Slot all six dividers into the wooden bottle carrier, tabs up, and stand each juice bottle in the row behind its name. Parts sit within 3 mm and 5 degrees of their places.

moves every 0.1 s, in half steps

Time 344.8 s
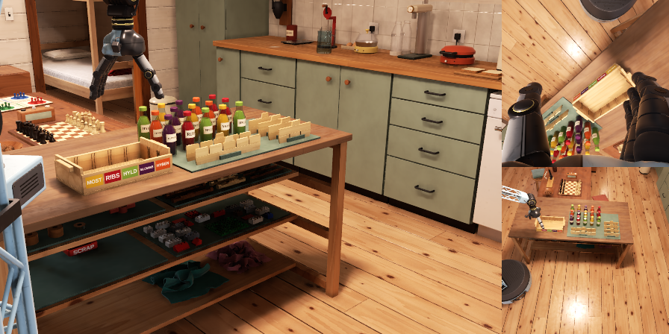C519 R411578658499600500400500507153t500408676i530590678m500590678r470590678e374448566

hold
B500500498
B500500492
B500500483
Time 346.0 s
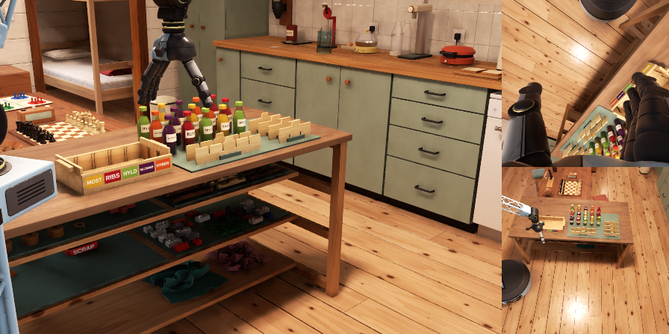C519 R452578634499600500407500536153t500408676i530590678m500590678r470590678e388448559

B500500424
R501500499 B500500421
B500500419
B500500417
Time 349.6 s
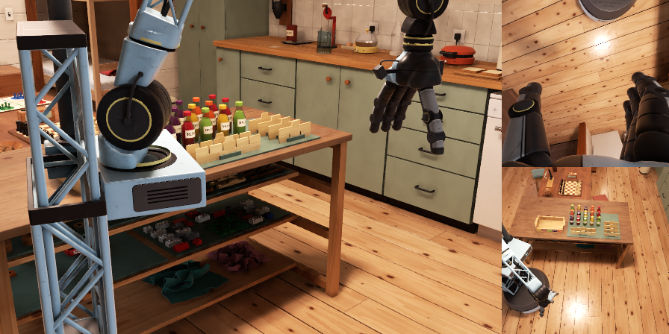C519 R589578550499600500464500593153t500408676i530590678m500590678r470590678e487448543

B577500500
B576500500
B575500500
B574500499
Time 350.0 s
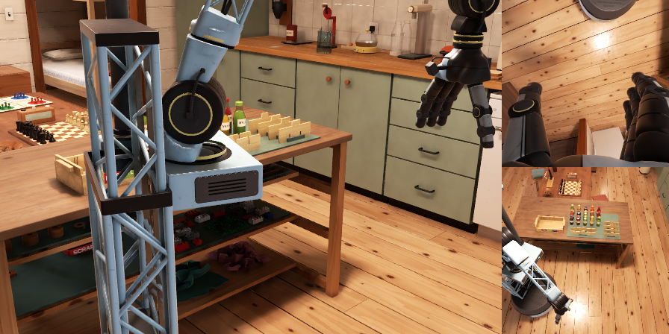C519 R618578561499600500464500593153t500408676i530590678m500590678r470590678e516448554

B571500499
B568500500
B564500500
B559500500
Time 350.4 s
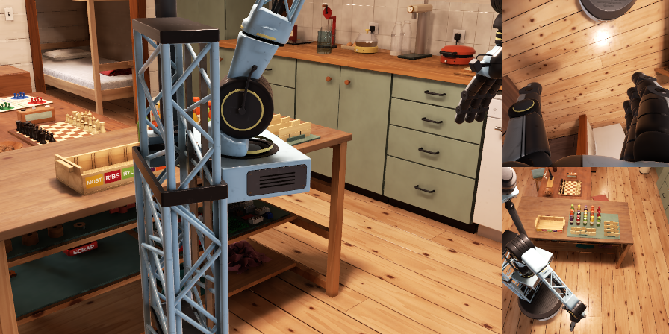C519 R644578571499600500464500593153t500408676i530590678m500590678r470590678e542448564

B554500500
B549500500
B544500500
B537500500
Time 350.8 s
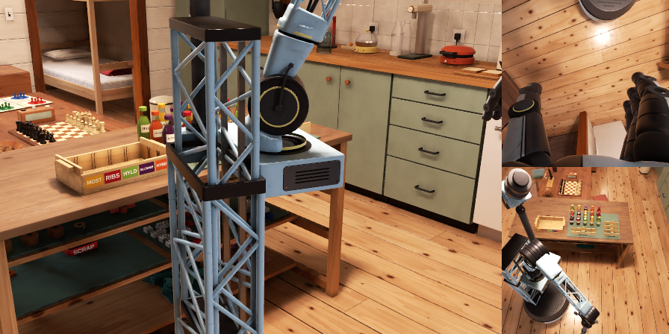C519 R662578578499600500464499593153t500408676i530590678m500590678r470590678e562448572

B531500500
B524500500
B517500500
B510500500
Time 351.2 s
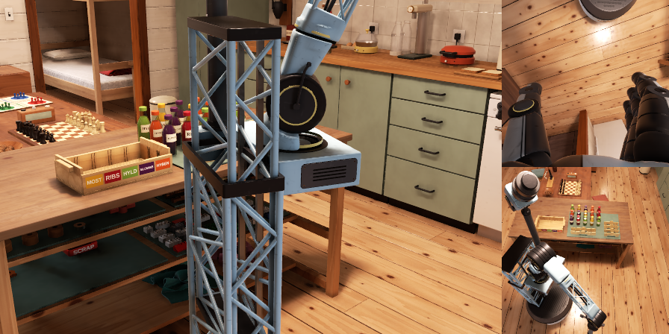C519 R671578581499600500464499593153t500408676i530590678m500590678r470590678e571448575

B504500501
B501500505
B502500511
B504500518
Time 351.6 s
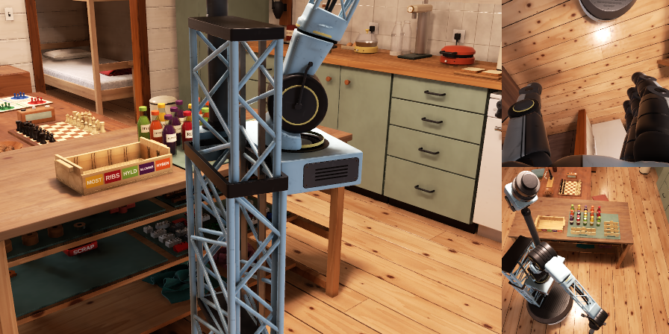C519 R671578585499600500462499593153t500408676i530590678m500590678r470590678e573448577

B506500524
R499500501 B508500531
B510500538
R500500503 B511500544
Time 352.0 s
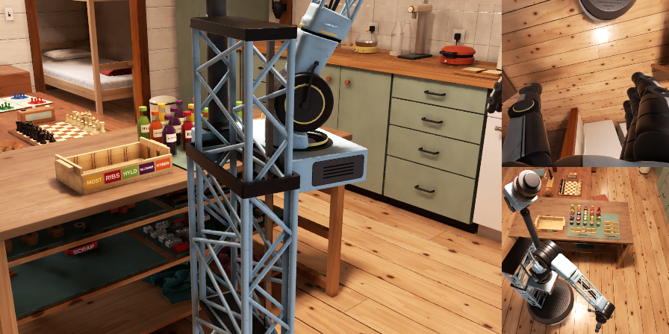C519 R672578598499600500455499589153t500408676i530590678m500590678r470590678e575448583

R500500503 B513500550
B514501555
B515501560
B516501564
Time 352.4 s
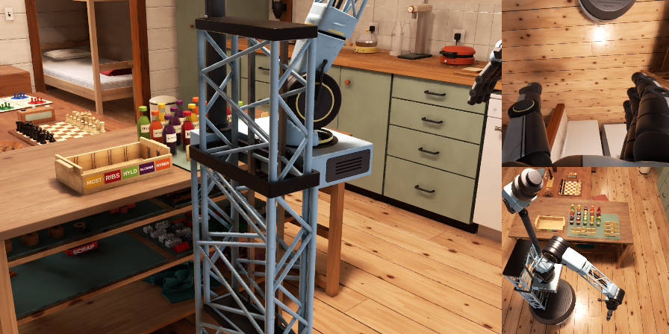C519 R671578629499600500440499580153t500408676i530590678m500590678r470590678e577448595

R499500501 B518501568
B519501573
B520501577
B520501579
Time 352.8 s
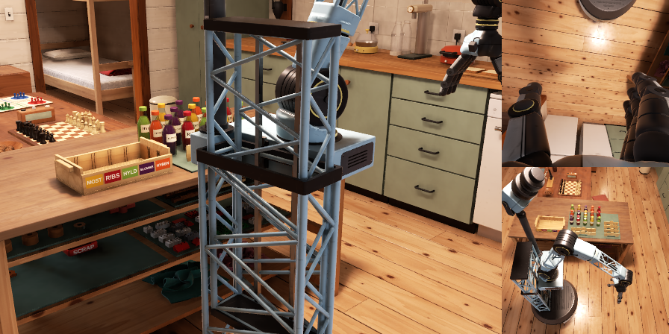C519 R662578665499600500425499566153t500408676i530590678m500590678r470590678e578448611

B521502581
B522502583
B522502584
B522502584
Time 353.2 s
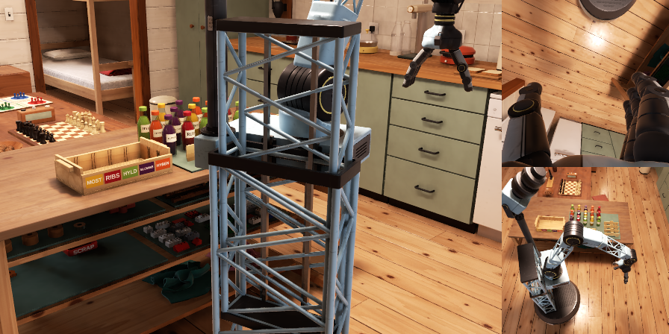C519 R643578702499600500411499546153t500408676i530590678m500590678r470590678e574448630

B522502585
B522502584
B521502583
B521502581
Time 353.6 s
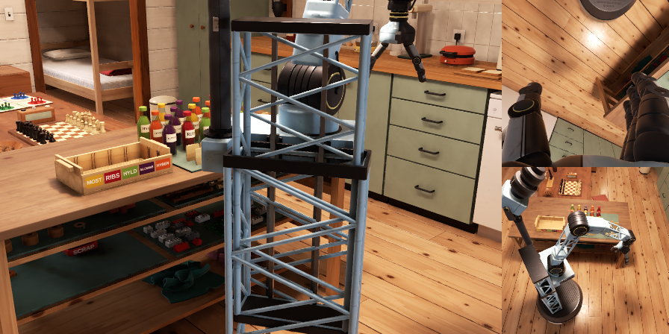C519 R615578734499600499403500524153t500408676i530590678m500590678r470590678e566448647

B521502579
B520502577
B519502574
B518502570
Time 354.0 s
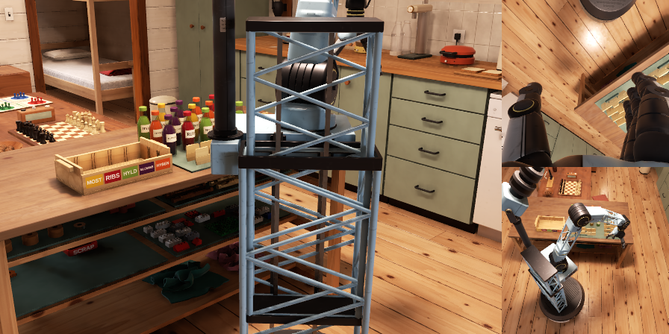C519 R584578756500600499400500502153t500408676i530590678m500590678r470590678e555448661

B517501565
B516501561
B515501557
B513501553
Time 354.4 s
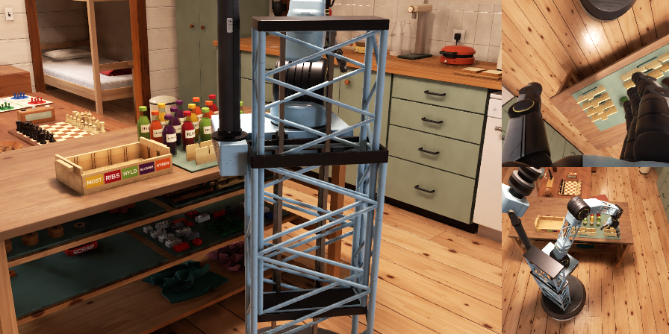C519 R557578769500600499401500484153t500408676i530590678m500590678r470590678e544448670

B512501546
R501498499 B510501540
R503498500 B509501534
R503500500 B507501528
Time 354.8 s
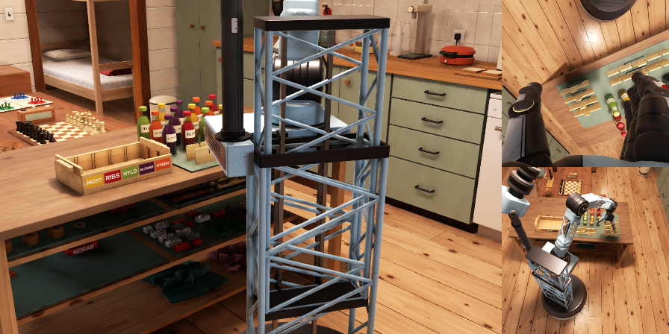C519 R539578774500600499404500474153t500408676i530590678m500590678r470590678e536448675

B505501521
B503501514
R504500499 B502501508
hold
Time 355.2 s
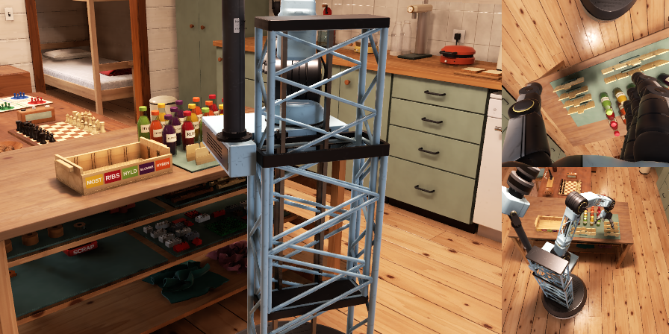C519 R533578776500600499405500470153t500408676i530590678m500590678r470590678e533448677

hold
R499498499
hold
hold
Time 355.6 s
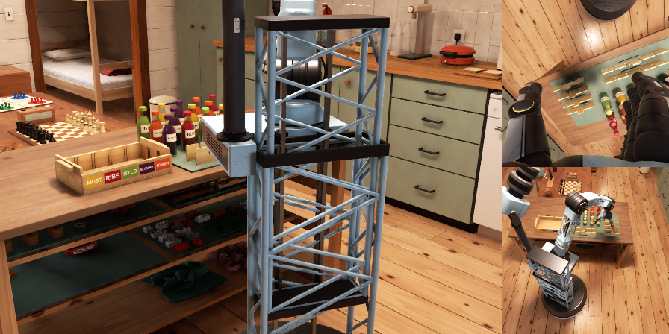C519 R533578775500600499405500470153t500408676i530590678m500590678r470590678e533448677

hold
R489510497501506501500t500502500i500498500m500498500r500498500 B500500500
R476518495500512503500t500505500i500495500m500495500r500495500
R469524496500516503500t500508500i500492500m500492500r500492500
R470524498501516501500t500510500i500490500m500490500r500490500
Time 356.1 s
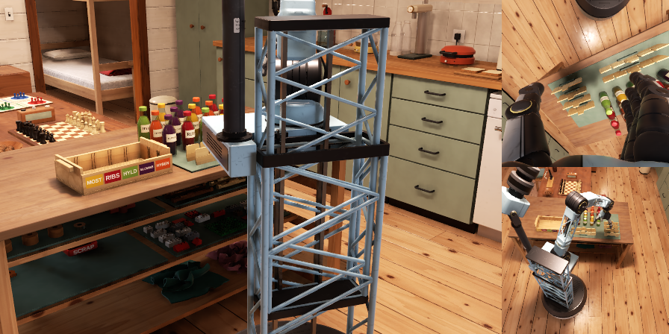C519 R530580775499600499403498475152t500411676i530586679m500586679r470586679e532449678

R470524495503516503500t500510500i500489500m500489500r500489500
R469522494501516504500t500509499i500489499m500489499r500489499
R469524494500516503500t500507499i500490499m500490499r500490499
R472524497500516503500t500506499i500490499m500490499r500490499
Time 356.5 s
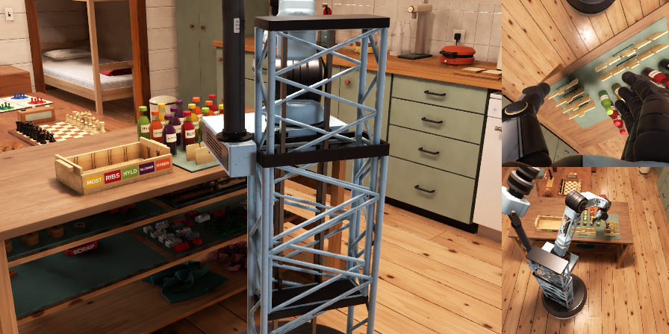C519 R523586774497600501401497489125t500423676i530571678m500571678r470571678e530449679

R470524495501516504500t500506500i500490500m500490500r500490500
R470522495501516504500t500507500i500489500m500489500r500489500
R470524495501516504500t500509500i500488501m500488501r500488501
R470524495501516504500t500510500i500488500m500488500r500488500
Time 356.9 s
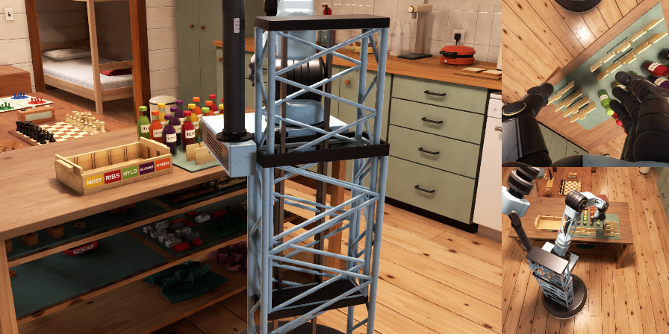C519 R518590773495600501400495499108t500429676i530560678m500560678r470560678e528450681

R470524495503514503500t500510500i500488500m500488500r500488500
R469522494501514501500t500510500i500488500m500488500r500488500
R469524494500516503500t500510500i500488500m500488500r500488500
R469524496501516504500t500510500i500488500m500488500r500488500
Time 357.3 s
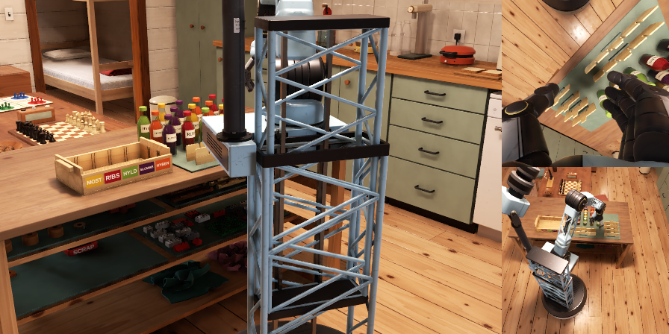C519 R511596772493600503401493511081t500441676i530545678m500545678r470545678e526451683

R472524497501516504500t500510500i500488500m500488500r500488500
R470522495501516504500t500510500i500488500m500488500r500488500
R469524494500516503500t500511500i500488500m500488500r500488500
R469524494501516501500t500512500i500495500m500495500r500495500
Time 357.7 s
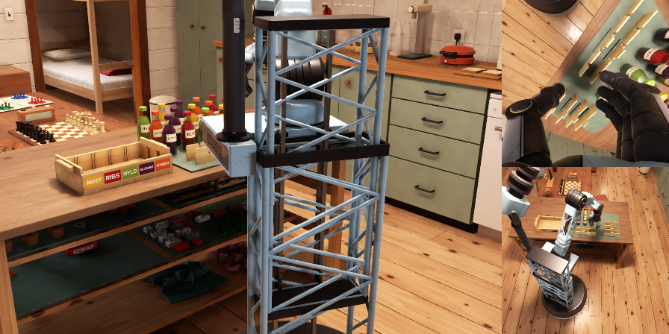C519 R504601771492600504403491523056t500452676i530531678m500531678r470531678e524452685

R470524495503516503500t500512500i500495500m500495500r500495500
R468522495501516504500t500512500
R470522495501516504500t500512500
R470524495501514504500t500502500i500498500
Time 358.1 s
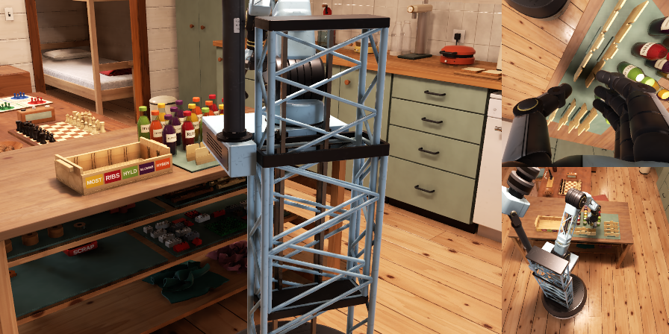C519 R498605770490599506407489534038t500465676i530526678m500526678r470526678e521453687

R469524494500516503500t500508498i500495499m500495499r500495499
R470524495500516503500t500502500i500499500m500499500r500499500
R469524496503516503500t500502500
R470522495503516503500t500507498i500498499m500498499r500498499
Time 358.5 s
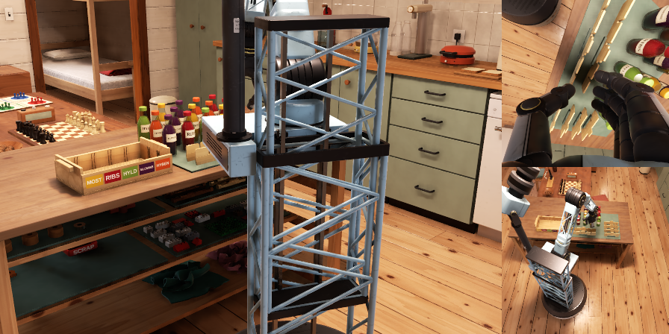C519 R492611769489599508411487544032t500469676i530524678m500524678r470524678e517455689

R469522494501516504500t500501500i500502500m500501500r500501500
R469524494500516503500t500501500i500501500
R470524495500516503500t500500501i500502501m500502501r500502501
R470524495503516503500
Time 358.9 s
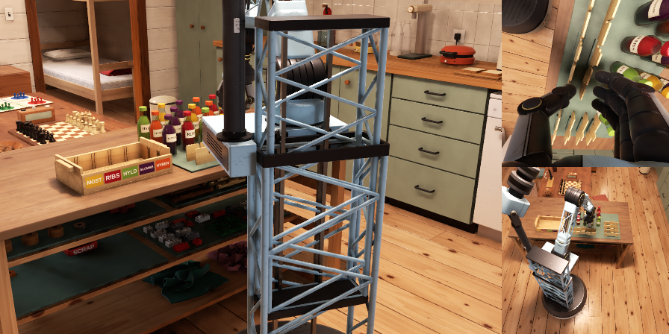C519 R486615768488599510417485554030t500471675i530525678m500525678r470525678e513456691

R470524495503516503500
R470524495501516504500
R468522495500514503500
R470524495500516503500
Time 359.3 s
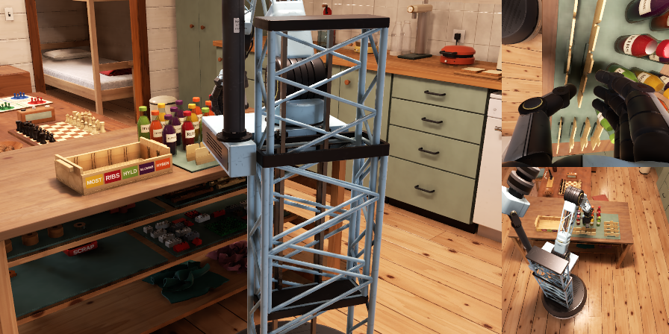C519 R479621767488599512424483563030t500472676i530525678m500525678r470525678e508458694

R470524495503516503500
R470524495503516503500
R470524495501514504500
R473522495500514503500
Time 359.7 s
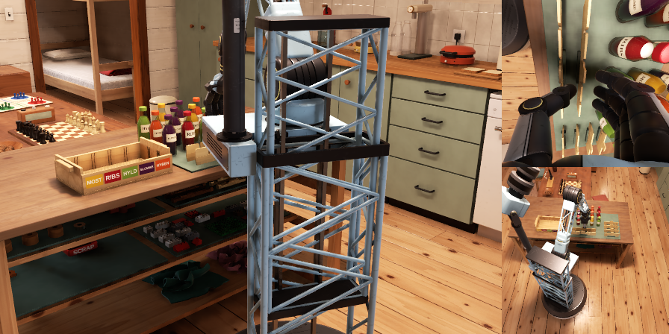C519 R473625766487598514432481571030t500472676i530525678m500525678r470525678e503461696

R485514495
hold
hold
R501500501
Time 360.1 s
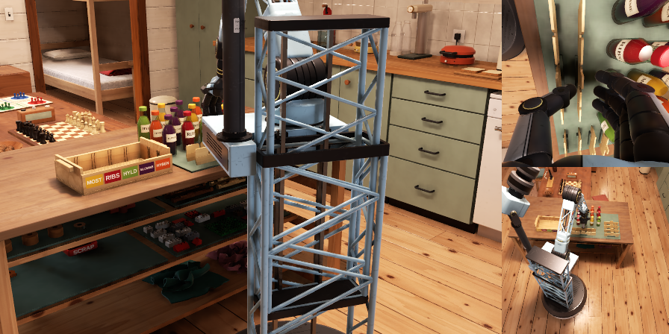C519 R471627766487598515435481574030t500472676i530525678m500525678r470525678e501462696

hold
hold
R500514500t500503500i500496500m500496500r500496500
R500528500t500505500i500495500m500495500r500495500
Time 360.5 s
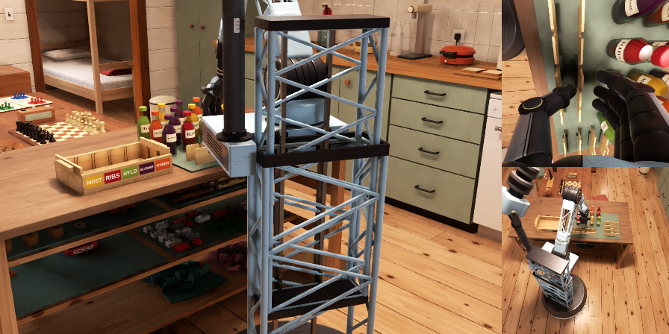C519 R471628766487598515435481574029t500472676i530525678m500525678r470525678e501462697

R501542501i500495500m500494500r500495500
R501542501t500505500i500494500m500494500r500494500
R501536499t500505500i500495500m500494500r500495500
R500524500t500505500i500494500m500494500r500494500
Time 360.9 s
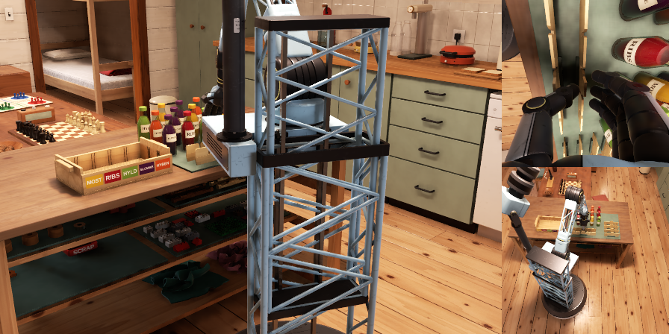C519 R471636766487598514435481574017t500478676i530518678m500518678r470518678e500467703

R500512500t500505500i500494500m500494500r500494500
Rt500505500i500494500m500494500r500494500
R500500500t500505500i500494500m500494500r500494500
Rt500505500i500494500m500494500r500494500
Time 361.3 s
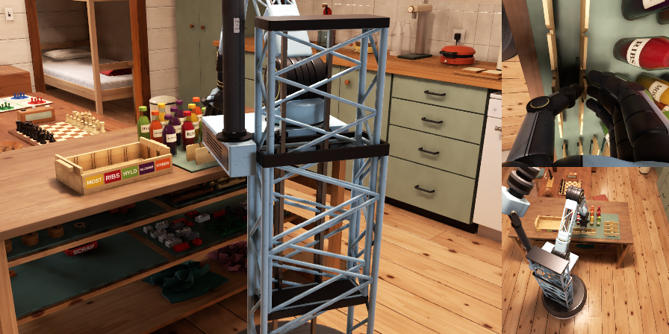C519 R471638766487598515435481574005t500483676i530512678m500511678r470512678e500468705

Rt500505501i500495500r500495500
Rt500502499i500499499m500498499r500499499
Rt500504497i500499498m500496497r500499498
Rt500507496i500498498m500493497r500498498
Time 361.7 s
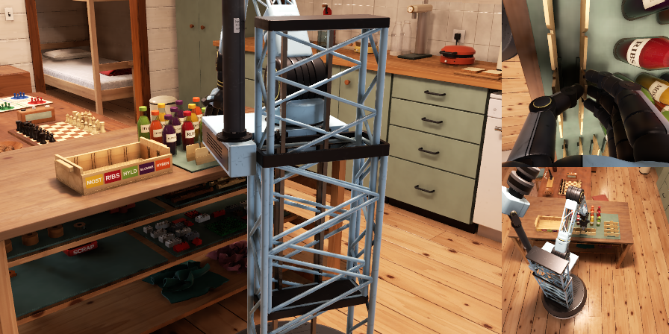C519 R471638766487598515435481574002t500485676i530508678m500511679r470508678e500468705

Rt500508496m500493497
R500496500i500497499r500497499
R500482500
R497460497m500492497
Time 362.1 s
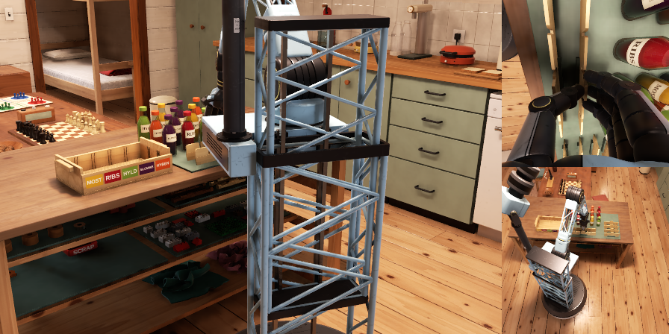C519 R471638766487598515435481574000t500487675i530506676m500511679r470506676e500467704

R485434487
R469418474
R450414462
R436422450e471460409
